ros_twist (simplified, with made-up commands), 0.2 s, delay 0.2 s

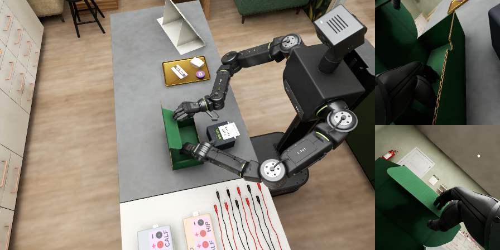R 643 -55 187, 77 8 -64, 63 7 77, 34, tips 12 15 105, 20 63 105, 5 61 105, -8 34 55, -18 32 50. L 615 51 14, 0 -1 -100, -63 78 -1, 46, tips 12 -11 104, 17 -71 105, 3 -69 105, -11 -70 102, -23 -72 92. Base. Camera 679 547 1156, -6 -50 -86, -98 20 -4

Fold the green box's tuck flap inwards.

right_twist: {linear: {x: -0.100, y: -0.016, z: 0.096}, angular: {x: 0.05, y: 0.07, z: 0.00}}
right_gripper: {position: 0.057}
right_thumb: {thumb_x: 0.000, thumb_y: -0.052, thumb_z: 0.000}
right_index: {index_x: 0.000, index_y: 0.052, index_z: 0.000}
right_middle: {middle_x: 0.000, middle_y: 0.068, middle_z: 0.000}
right_ring: {ring_x: 0.000, ring_y: 0.000, ring_z: 0.000}
right_little: {little_x: 0.000, little_y: 0.000, little_z: 0.000}
left_twist: {linear: {x: 0.000, y: 0.000, z: 0.000}, angular: {x: 0.00, y: 0.00, z: 0.00}}
left_gripper: {position: 0.046}
left_thumb: {thumb_x: 0.000, thumb_y: 0.000, thumb_z: 0.000}
left_index: {index_x: 0.000, index_y: 0.000, index_z: 0.000}
left_middle: {middle_x: 0.000, middle_y: 0.000, middle_z: 0.000}
left_ring: {ring_x: 0.000, ring_y: 0.000, ring_z: 0.000}
left_little: {little_x: 0.000, little_y: 0.000, little_z: 0.000}
cmd_vel: {linear: {x: 0.000, y: 0.000}, angular: {z: 0.00}}
